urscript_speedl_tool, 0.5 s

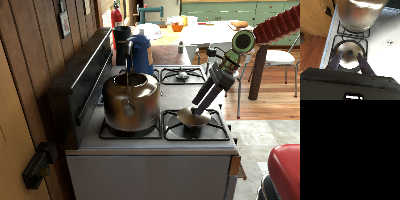R 164 473 795, -51 86 1, 2 0 100, 62. Camera 555, -1 49 87, 100 2 0

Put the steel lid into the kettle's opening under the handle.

speedl(in_tool([0.000, 0.000, 0.019, 0.00, -0.01, 0.00]), a=5)
rq_move(246)
